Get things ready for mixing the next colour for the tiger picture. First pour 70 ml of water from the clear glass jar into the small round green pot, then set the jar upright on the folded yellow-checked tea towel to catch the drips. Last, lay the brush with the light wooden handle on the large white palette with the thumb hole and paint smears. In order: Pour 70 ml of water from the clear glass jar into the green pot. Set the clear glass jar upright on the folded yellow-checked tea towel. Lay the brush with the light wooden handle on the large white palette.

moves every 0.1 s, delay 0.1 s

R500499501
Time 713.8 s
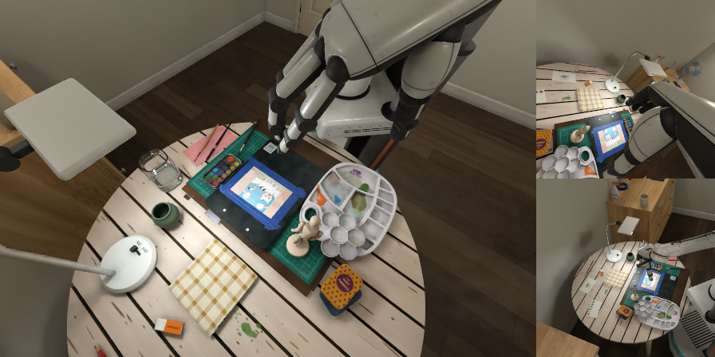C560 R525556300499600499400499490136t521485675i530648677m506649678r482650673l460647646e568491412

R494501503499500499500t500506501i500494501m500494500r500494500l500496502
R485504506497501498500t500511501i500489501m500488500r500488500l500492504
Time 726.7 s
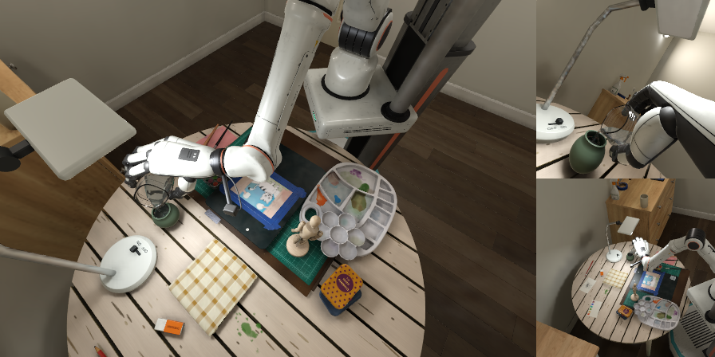C560 R426622315433574494426434513073t522520677i530613678m505614678r482614673l461611655e532515371

R500498507482500496500
R500494507482500496500
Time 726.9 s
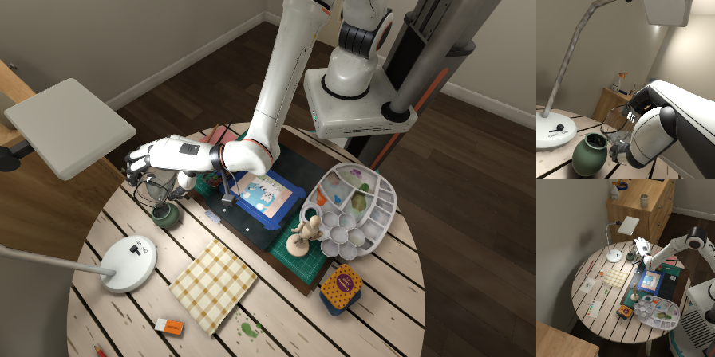C560 R426622316435574483424439521073t522520677i530613678m505614678r482614673l461611655e531514373

R499489510482501496500
R499486513482501496500
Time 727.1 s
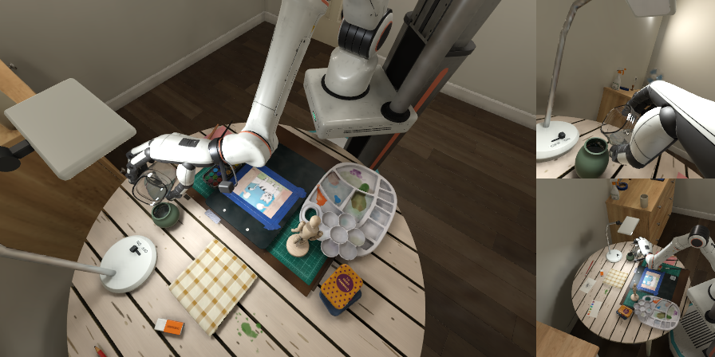C560 R426621316438573473422445530073t522520677i530613678m505614678r482614673l461611655e532512376

R498483514482500496500
R498484514482500496500t499539492i499479497m501487497r501495499
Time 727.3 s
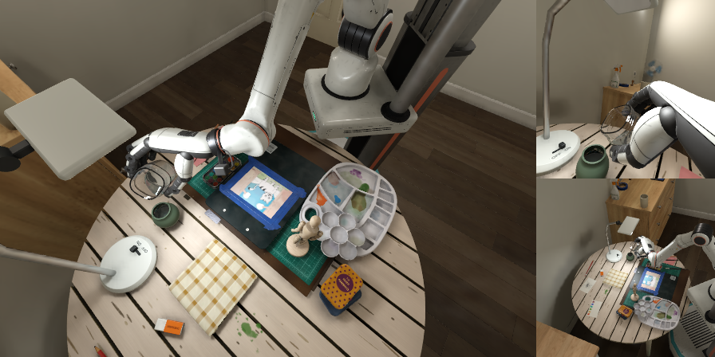C560 R425618319440571462420453538073t522520677i530613678m505614678r482614673l461611655e532509380

R499485513482501497500
R499487512482501497500
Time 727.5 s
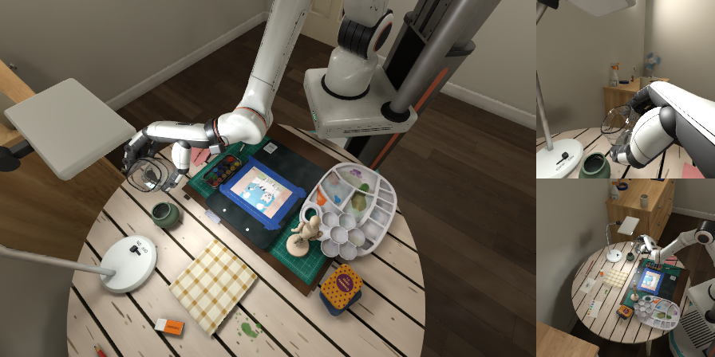C560 R425615321442567452419461544073t521520677i529613678m505614678r482614673l461611655e533506384

R499488511482500496500
R498489510482500496500
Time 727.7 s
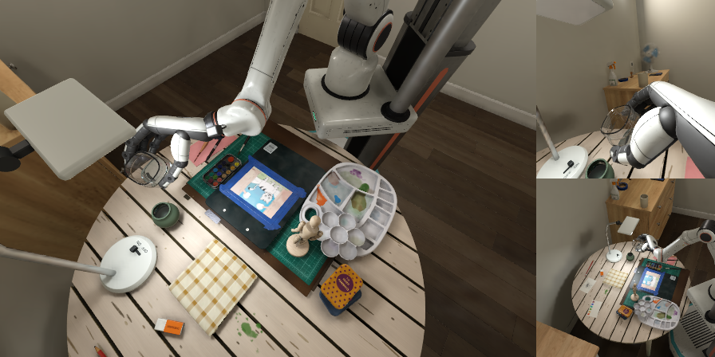C560 R424612322444561443418470549073t520520677i529613678m506614678r482614673l461611655e534505387

R499490510482501497500
R500491509482501497500
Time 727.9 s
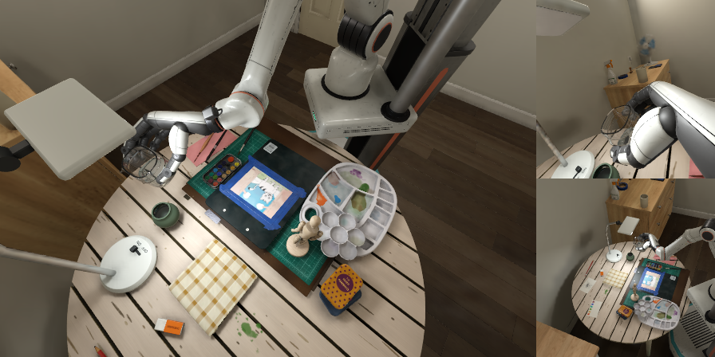C560 R424610324446554435417480552073t520520677i529613678m506614678r482614673l461611655e534503390

R500493508484500497500t502539492m501487497r500495500
R499494507487500497500
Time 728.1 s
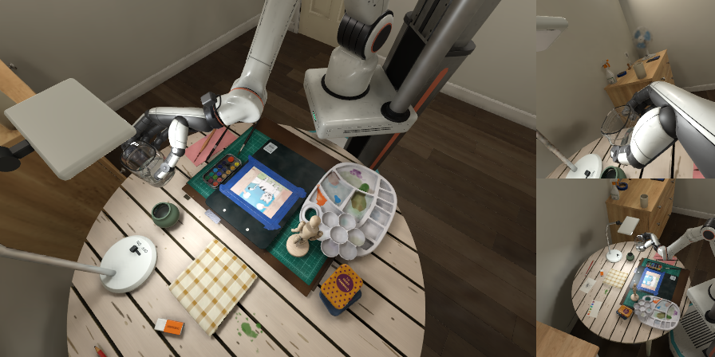C560 R424608325447546428417489554073t520520677i529613678m506614678r482614673l461611655e534503392

R500496505491501498500
R501497503494501499500
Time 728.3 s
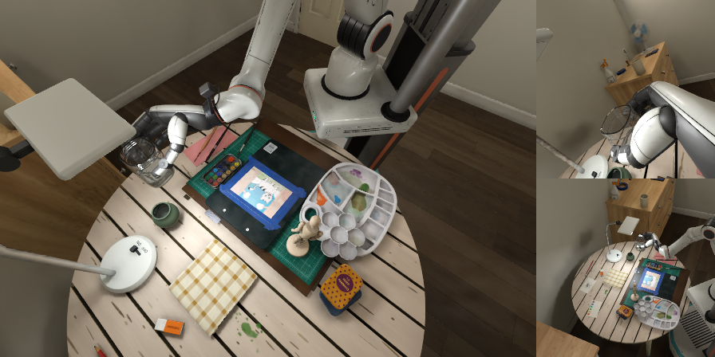C560 R423607326448540425417496555073t520520677i529613678m506614678r482614673l461611655e533503393

R501498502
hold
